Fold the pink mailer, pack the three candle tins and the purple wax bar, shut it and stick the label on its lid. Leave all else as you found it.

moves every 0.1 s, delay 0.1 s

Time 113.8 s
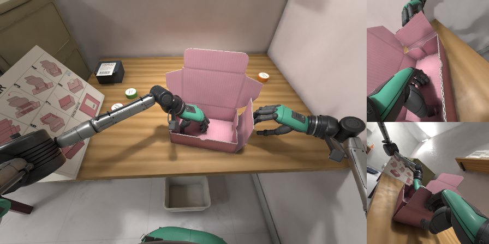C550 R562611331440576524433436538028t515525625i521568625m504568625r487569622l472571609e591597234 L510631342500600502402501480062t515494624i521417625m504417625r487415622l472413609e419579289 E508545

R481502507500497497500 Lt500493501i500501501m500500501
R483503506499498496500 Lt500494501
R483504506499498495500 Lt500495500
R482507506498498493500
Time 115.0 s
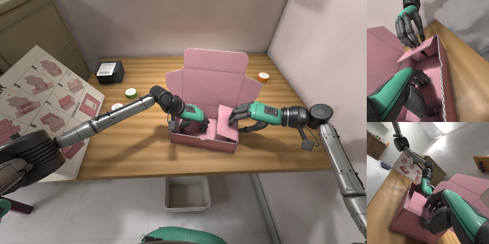C550 R547613335449584519422445529029t515525625i522571626m504568625r487569622l472571609e589597240 L510630342501600502402501480062t515494624i521417625m504417625r487415622l472413609e419579289 E508545

R499508511501501487500
R499511512501500483500 Lt500495500
R498514512500499481500i500499500 Lt500494500
R498517511500498480500t500502500m500499500r500496500l500496500 Li500501500
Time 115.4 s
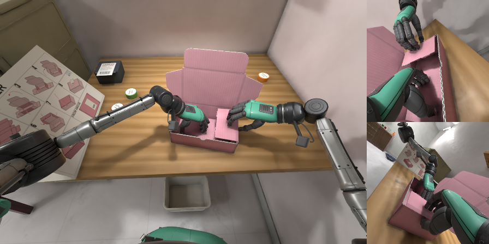C550 R547615337460589521415455529029t515525624i521569625m504569625r487569622l472571609e591595243 L510631342501600502402501480062t515494624i521417625m504417625r487415622l472413609e419579289 E508545

R498521511499497479500t501506499i500497499m500498499r500495500l500495500
R499524510498498480500t501507499m500497499 Lt500496500i500501500
R499523509498499482500
R499522508497499484500t500507499i500497500r500498499 Lt500496501i500500501
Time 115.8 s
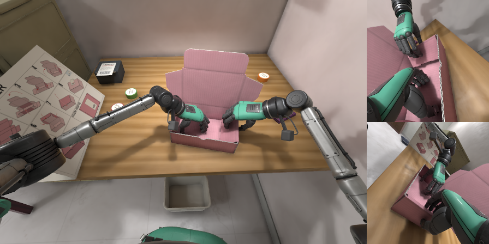C550 R547622341490598519405485526027t515526624i521568625m504568625r487565622l472567609e591592249 L510631342501600502402501480063t515494624i521417625m504416625r487415622l472413609e419579289 E508545

R499519507497499487500t500507499i500497500r500497499
R500511505498500493500i500497500m500498500l501499500
Rt500505499i500497500m500499500r500499500
Rt500504499i500498500l500499500 Lt500495500i499501500
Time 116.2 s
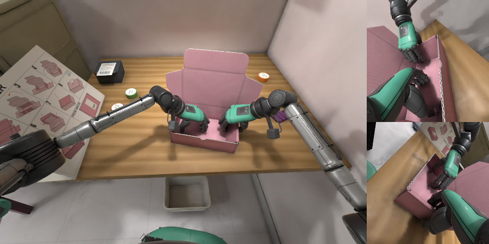C550 R547629343507598516403503525026t515526624i521567625m504567625r487565622l472566609e590590253 L510630342501600502402502480062t515494624i521417626m504416625r487415622l472413609e419579289 E508545

R501504503t500503499 Lt500494500m500501500
Rt500509498i500495499m500498500
R502504502500500501500t501516496i500492498m500497499r501497499
R503503502500500502500t501518495i500491497m500496499l500499500 Lt500495501
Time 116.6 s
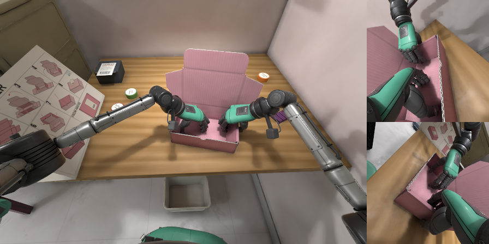C550 R547629343507598516403503525026t515526624i521567625m504567625r487565622l472565609e590590254 L510631342501600502402502480062t515494624i521417625m504416625r487415622l472413609e419579289 E508545

R504503502500500503500t501518495i500490498m500495499
R503503501500500504500t501518495i499490498 Lt500496501i499500500m500499500
R504503501501501507500t501519494i499489497m500495498r500497499
R505502501502501509500t502520494i499487496m500493498l500499500 Lt500495500m500500501
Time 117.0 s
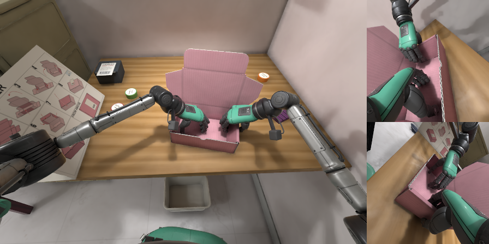C550 R548629342503598518403498525023t515529624i521567626m504567625r488565622l472564609e590591252 L510631342501600502402501480062t515494624i521417625m504416625r487415622l472413609e419579289 E508545

R505502502502500511500t502520494r500496499 Lt500494500i500501500
R505502502502500511500 Lm500501500
R505502502503501511500t503521493i500485496m501491497r500494498l501498500 Lt500495501
R505502502503501511500
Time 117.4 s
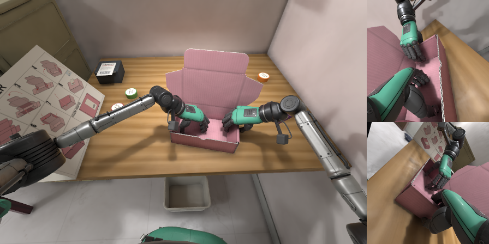C550 R549629342489597521404484524021t514531623i521566625m504567625r487566622l472564610e591592249 L510631342501600502402502480062t515494624i521417625m504416625r487415622l472413609e419579289 E508545

R505502502502501511500t503522492i500485495l501496499 Lt500496500m500500501
R505503502501501508500 Lt500496500i499500500
R504503502500501500500t503523492i499486495m500492497l500495499
R503502502499501495500
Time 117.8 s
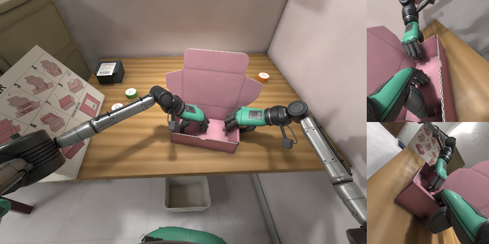C550 R549629342478595524407473524016t515532623i522564625m504565625r487565622l473566610e590594247 L510631342501600502402502480063t515494624i521417625m504417625r487415622l472413609e419579289 E508545

R503502502498501496500t504523491i499486495m500492496r501494498 Lt500496501
Rt504525490i499483494m500489496
Rt504526489l501495499
hold
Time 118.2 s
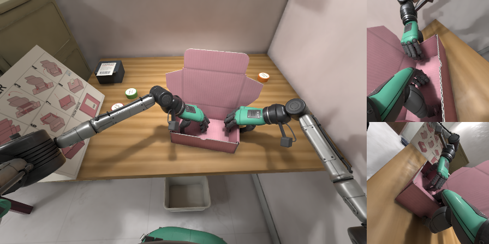C550 R549629342483596523405478524015t515534623i521563625m504564625r488565621l472565610e591593248 L510631342501600502402501480063t515494624i521417625m504416625r487415622l472413609e419579289 E508545

Rt504528488i499483494m501490496
Rt504529487i499483494m501490496r500495499l500495499
Rt504530487i499482494m500489496
Rt504531486i499482493r500495499
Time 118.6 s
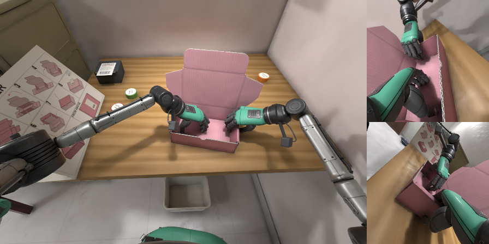C550 R550629342483596523405478524010t515535623i521560624m505562624r488563621l472564609e591593248 L510631342501600502402501480062t515494624i521417625m504416625r487415622l472413609e419579289 E508545

Rt505532485i499482493m500489496r501495499l501495499
R498502503499501498500t505532484i499484493m501490496l501494499 Lm500499500
R496501503498501492500r500497499 Li500499500
R494502503496501488500t505532483 Lm500499500
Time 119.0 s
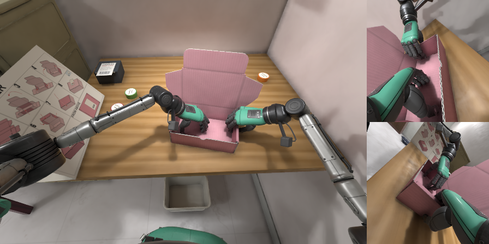C550 R550629342487597522405481524004t515538623i520556624m504557623r488560621l472562609e591593248 L510631342501600502402501480062t515495624i521417625m504417625r487415622l472413609e419579289 E508545

R493502504496501486500
R494502504497500490500 Li500500501
R496502503500500500500 Lt500495501
R498502503502500508500t505534482i501486494m500493497r500499500l500498500
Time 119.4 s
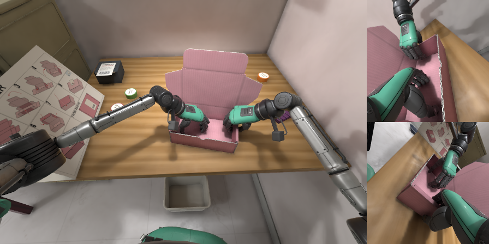C550 R549629342503598518403498525003t515537623i519555623m505556623r488558620l473558608e591591252 L510631342501600502402501480063t515495624i521417625m504417625r487415622l472413609e419579289 E508545

R500502502502500511500 Lt500494500
R500502502502501512500 Lt500491500i500501500m500501500
R500502502502501512500i499487494r500497499l500496499 Lt500489500i500502500
R500502502503500512500 Lt500490500
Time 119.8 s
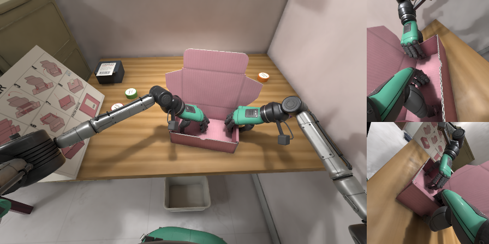C550 R549629342489597521405483525003t515537623i522555623m504556624r488559620l472560609e591592249 L510631342501600502402502480062t515494624i521417625m504416625r487415622l472413609e419579289 E508545

R500502502503500511500 Lt500492500i500502500
R500501502 Lt500494500i500501500
R499502503499501500500
R499502503498501496500 Lt500495500
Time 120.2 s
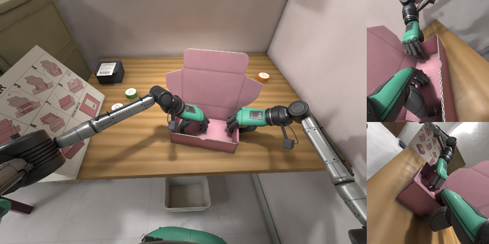C550 R550629342479595524406474523004t515537623i521555624m504557624r487559621l472562610e590593247 L510631342501600502402501480063t515494624i521417625m504417625r487415622l472413609e419579289 E508545

R499502503499502497500 Lt500496501i500500501m500500501
hold
Rr501495498l500492498
Lm500499500
R499502502505502501500t505528487i499490496m500494497r501496499
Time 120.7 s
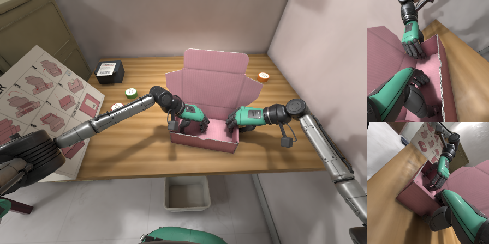C550 R550629342484596523405478524004t515537623i521555624m504557624r487559621l472561610e591593247 L510630342501600502402502480062t515494624i521417626m504417625r487415622l472413609e419579289 E508545

R499502500514504499500t504522491i499493498m500496498
R498501498521507497500t504519492i499495498m500497498r500497499l501493498 Lt500494501
R498501498524508496500t503517494i499497499l502493498 Lt500493501i500501500m500501500
R498501499523507496500t503515495i500498500m500498499 Lt500492500
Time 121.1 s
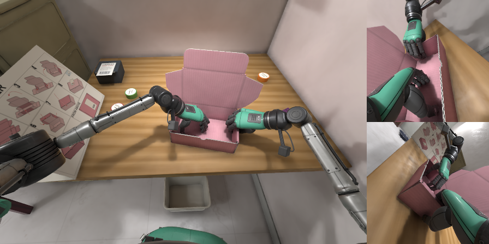C550 R550629342488591539406477524005t515536623i521555624m504557624r488559621l471562610e592596239 L510630342501600502402502480063t516494624i521417626m504416625r487415622l472413609e419579289 E508545

R499502499521506496500t503515495i500500501 Lt500491500i500502500
R499504499518505497500t503515495i500501500m500499500
R500507500513504499500t502514496
R501511500508503499500i500496498m500501500r501497499l501493498 Lt499493500i500502500
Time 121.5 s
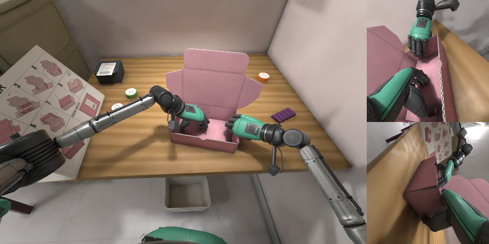C550 R549629341497578562406477524007t515535624i521555625m504557624r487560621l472562610e591599227 L510630342501600502402502480062t516494624i521417625m504416625r487415622l472413609e419579289 E508545

R501515500506502500500t501515495i500496498 Lt499494500i500502500
R501518500t501516494i500497499m500499499r500499500l500495499 Lt499496500i500501500
Rt501516495l500495499 Lm500501500
Ri500499500l500495499 Lt500497501m500500501
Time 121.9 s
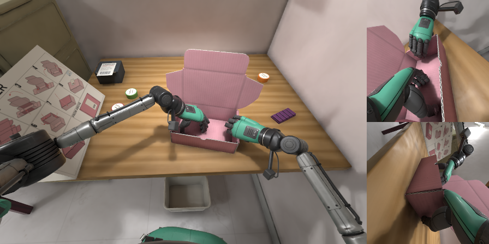C550 R550629342501573568406476526007t515534624i521554623m504558624r488560621l473563610e590600225 L510631342501600502402502479062t515493624i521416625m504416625r487415622l472413609e420579289 E508545

Rt502515495
Ri500498499l500495499 Li500501500
Rt502513496m500499500l500496499
R501518500t501506499i500499500r500499500l500498500
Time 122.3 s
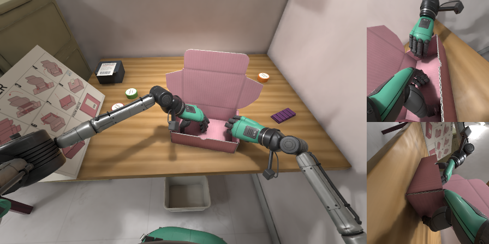C550 R550629342501574568407477527006t514535624i521554624m504558624r487561622l473564610e590600225 L510631342501600502402501479062t515493624i521416625m504416625r487415622l472413609e420579289 E508545

R501520501t500499500i500501500m500500499r500501500l500499500
R501523500t500499500i500501500m500501500l500501500
R501525500t500499500i500502500m500502500r500502500l500502500
R501527500t500499499i500503500m500503500r500502500l500502500
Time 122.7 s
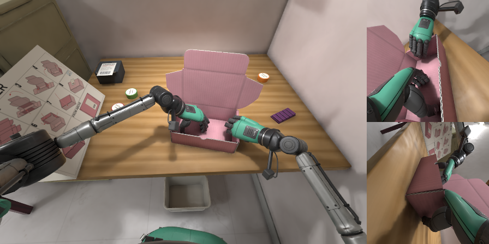C550 R550629342501574568407476527009t514532624i521555624m504558624r487562622l473565610e590600225 L510631343501600503402501479062t515493624i521416625m504416625r487415622l472413609e420579290 E508545

R501529500t501497499i500504500m500504500r500504500l500504500
R501530500504498499500t501494500i500508501m500506501r500505500l499506499
R502503505499500500500t501499501i500504501m500501501r500500499l499499499 L502503505499500500500m500501500
Ri500502501r500498500
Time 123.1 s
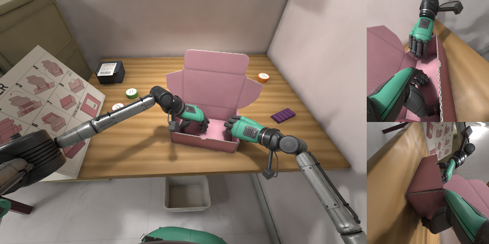C550 R550629343502573569406478526017t515529623i521560624m504563624r487566622l473570610e590600226 L511631343501600503402501479061t515492624i521416625m504415625r487415622l472413609e420579290 E508545

R500503506i500500501m500499501l500496500
Rl500498500
hold
R500498499500498500500t500498500i500503500m500502500r500502500l500502500
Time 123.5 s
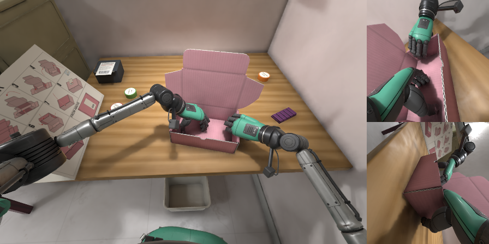C551 R549628342501575566407477528018t515530624i521563625m504563625r487564622l473566610e590600225 L510630342500600502402501479060t517492625i521417625m504417625r487415622l472413609e419578288 E508545

R501478497491495500500l500502500
R501457495481494499500i500502500
R500449494472496499500 Lt499499500m500499500
R503455492468500502500e507481546
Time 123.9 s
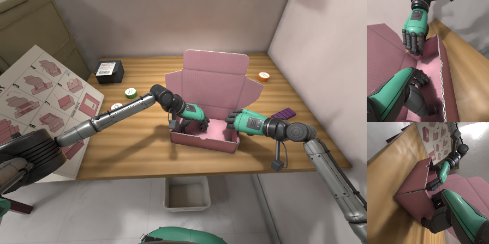C551 R549620340498583556405481526022t515528624i521565625m504565625r487566622l473568609e593596230 L510630342500600502402501479060t516492625i521417625m504417625r487415622l472413609e419578288 E508545

R517468490475502510500
R531480489485503518500
R539487488490503522500
R539488489491503523500
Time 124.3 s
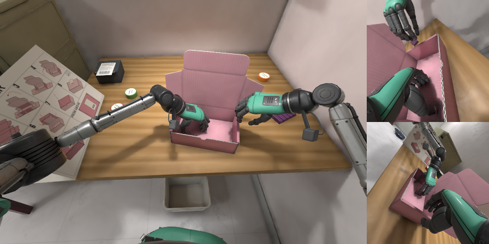C551 R553607336490596527407481532022t515528624i521565625m504565625r487566622l473568609e598591240 L511630342501600502402501479060t517491625i521417625m504416625r487415622l472413609e420578288 E508545

R537489494492504523500
R533491502494505523500 L501502500500498499500i500499500
R526494518497506522500 L511496500502490499500
R519497533500506520500 L522490501503483498500
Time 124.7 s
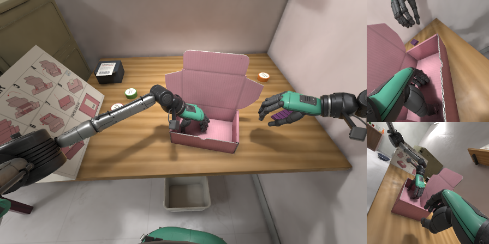C551 R569601332456588517422453542022t515528624i521565625m504565625r487566622l473568609e599591238 L511630342501600502402501478061t516492624i521417625m504416625r487415622l472413609e419578288 E508545

R514499543502507518500 L533489502504479497500
R512500546503508517500 L534496503504480497500
R510500547504509517500 L523507502503488498500
R508500542504508515500 L508516502
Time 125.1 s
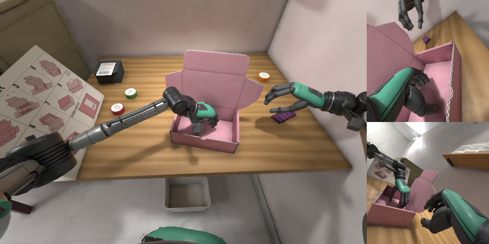C551 R576600348435572524443433547022t515528624i521565625m504565625r487566622l473568609e593588251 L522627343503600507412505453060t515491625i521416625m504416625r487415622l472413609e426582288 E508545

R504500526502505508500 L500520502500499500500
L499522501
L498523500
Lt500495500
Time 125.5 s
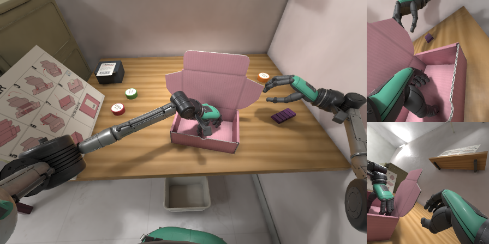C550 R578599360427561532457424548022t515528624i521565625m504565625r487566622l473568609e590583263 L526630345503600508414506449063t515495624i521416625m504416625r487415622l472413609e430583289 E508545

L496522501t501494501
Lt502493501
hold
Rt500501500m500499500r500499500l500499500 Lt502492501
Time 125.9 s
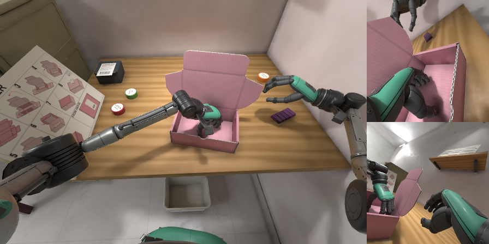C550 R578599360428561532457424548022t515528624i521565625m504565625r487566622l473568609e590583263 L526630345501600507414504449064t514495624i521416625m504416625r487415622l472413609e431583290 E508545

R492502505499500501500t500502500r500495500l500495500 Lt502491501
R480503509498501501500t501511497i500495499m500497499 Lt502490501
R471503511t500503500i500497500m500497500l500498500 Lt502490502
R469503511497500500500t500506498i500497499m500498499l500499500 Lt502489502
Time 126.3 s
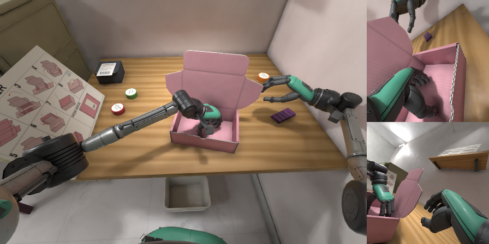C550 R574599361427561532458424549017t515532624i521564625m504564625r487562622l473564609e588585263 L525630345500600507414503449063t514494624i521416625m504416625r487415622l472413609e431583290 E508545

R476502503t501514495i500493497m500496498 Lt502488501
R487501491t500501500i500499500m500499500 Lt502488501
R494500482t501506498i500496499m500498499
R496500480t501511495i500493498m500496499 Lt502487500
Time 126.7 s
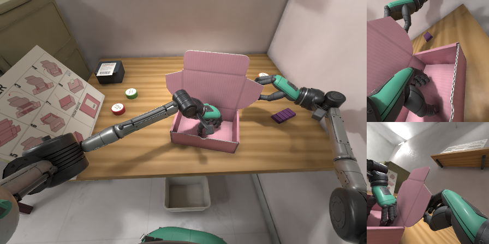C550 R564599361427562530457425551001t516542621i521558623m504560624r487561622l473563609e585589259 L526630345500600506414503449062t515493625i521416625m504416625r487415622l472413609e431583290 E508545

R494501480t502514495
R492501481t501507498i500496499 Lt502486500
R494501487t500485505i500505502m500504502
R497501495t500481506i500505502 Lt502485500
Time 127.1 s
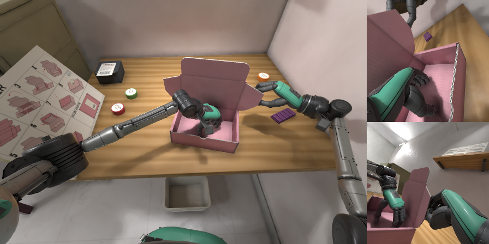C550 R562599353428562530457425551000t515547619i521556623m504557623r487561622l473563609e584596249 L525630345500600506414503449062t515493624i521416625m504416625r487415622l472413609e431583290 E508545

Rt501481505
Rt502486503i500503501 Lt502485500
Rt503490502 Lt502484500
Rt504493501i499500500 L497522501
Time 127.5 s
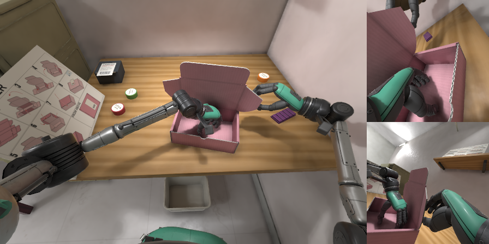C550 R561598350427562531458425551015t513530625i521561625m504561625r487561622l473563609e584597247 L525630345500600506414503449062t515493624i521416625m504416625r487415622l472413609e431583290 E508545

Rt504497501i500499500
Lt502483500
Rt504500500
Rt504501500 Lt502483499
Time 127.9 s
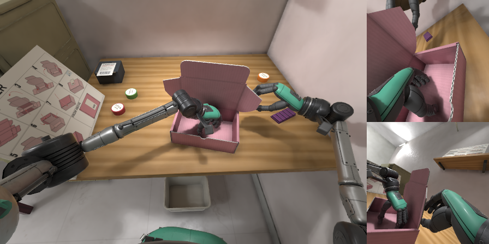C550 R561598350427562530457425551018t514527626i521561625m504561625r487561622l473563609e584597247 L525630345500600506414503449061t515493624i521416625m504416625r487415622l472413609e431583290 E508545

R500503501498503496500t505502500 Lt502482499
R499503498495508488500t505503500
R498502494493511483500
R498502493493511482500t503502500 Lt502482499
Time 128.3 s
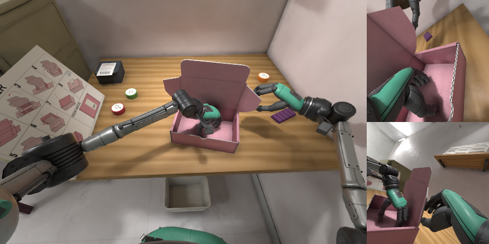C550 R561599349434568532455430555016t515530625i521561625m504561625r487561622l473563609e586597244 L525630345500600506414503449061t515492624i521416625m504416625r487415622l472413609e431583290 E508545

R495501493493513483500 Lt502481499
R490499493492515484500t501502499
R484498493493517487500
R481496496494518490500t498501499
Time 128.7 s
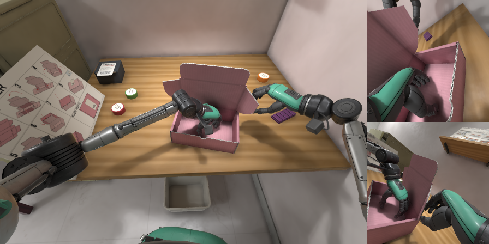C550 R560599345460585535452448570014t518532625i521561626m504561625r487561622l473563609e591597235 L525630345500600506414503449061t515492624i521416625m504416625r487415622l472413609e431583290 E508545

R479496499497519494500
R476496504499521498500t498500500 Lt502480499
R475497509502522501500
R475499514505523502500i501502500
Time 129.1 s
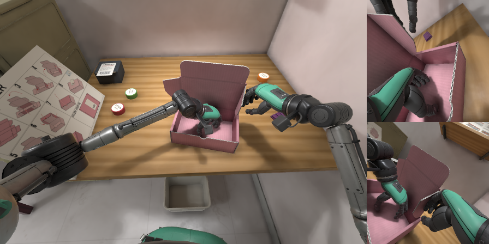C550 R552597343478589539469455584012t516533624i521559625m504561625r487561622l473563609e587600231 L525630345500600506414503449061t515492624i521416625m504416625r487415622l472413609e430583290 E508545

R478500520508523502500e449516500
R480501524509523503500e456510502 Lt502480500
R484503526511521503500i500503501e465505503
R487504525512519502500i500503501e468503502
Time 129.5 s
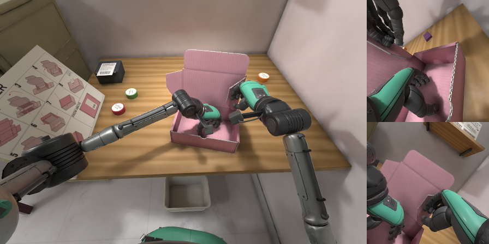C550 R544595350490584554499446584012t516533624i521559625m504560625r487561622l473563609e568607231 L525630345500600506414503449060t515491624i521416625m504416625r487415622l472413609e431583290 E508545

R492505519509514501500i500503501e476502501
R496503511m500501501e488501501 Lt502480499
R499503506501502500500e497501501
Ri500502501e500501500
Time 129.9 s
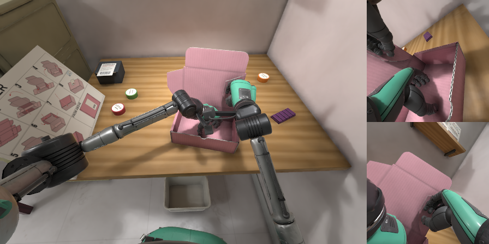C550 R540595356499576565516436575012t516533624i521561625m504560625r487561622l473563609e559607232 L525630345500600506414503449060t515491625i521416625m504416625r487415622l472413609e431583290 E508545

hold
Rm500501500 Lt502480498
hold
hold
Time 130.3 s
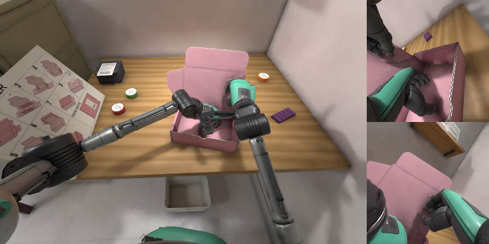C550 R540595356500576565517436575013t516533624i521561626m504561626r487561622l473563609e559607232 L525630345500600506414503449060t515491625i521416625m504416625r487415622l472413609e431583290 E508545

hold
Ri500501500
R500501494496496500500m500500499e518499499
R498498479491489500500m500500499e542495497
R496497468487485499500m500499500e550492495
